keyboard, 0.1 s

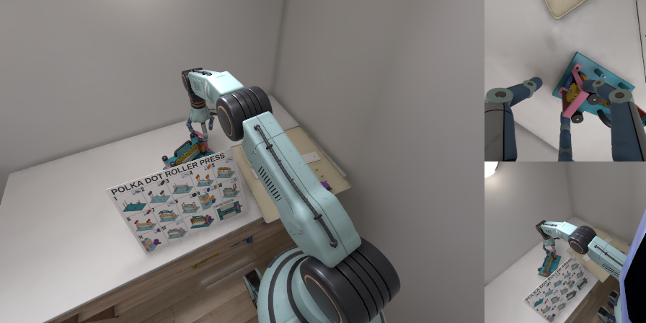R -181 622 608, -5 100 -6, -60 -8 -79, 69, tips 0 -49 147, 34 20 148, -34 20 147. Base. Head -26 54. Camera 732, 0 81 58, 100 0 0

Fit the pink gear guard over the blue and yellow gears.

> a1 f1 x15
